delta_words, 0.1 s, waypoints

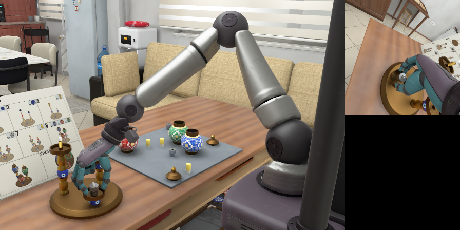R -202 492 846, 1 100 1, -91 2 -40, 34, tips 15 22 125, 24 71 125, 7 71 125, -10 40 66, -21 39 60. Base. Camera 566, 1 31 95, 100 -2 0

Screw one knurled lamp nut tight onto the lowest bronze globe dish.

R left 1 up 3 away 3 tipnear 1 ccw 52t500500500i500501500m500500500r500500499l500500500 B500500500
